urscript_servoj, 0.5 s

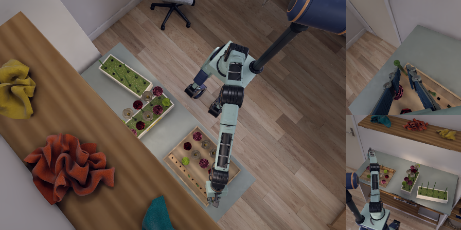R joints -21 53 15 59 -3 35 -16, 709 427 165, 40 41 -82, 71 -71 0, 22. Torso joints 303. Base. Camera 647 80 1260, -13 -12 -98, -66 75 0
servoj([-0.3747, 0.9330, 0.2678, 1.0210, -0.0542, 0.6142, -0.2786])
rq_move(215)
set_torso([0.303])
set_base([0.000, 0.000, 0.0000])

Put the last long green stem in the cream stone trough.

servoj([-0.3785, 0.9458, 0.2663, 1.0063, -0.0553, 0.6149, -0.2786])
rq_move(255)
set_base([0.000, 0.000, -0.0002])
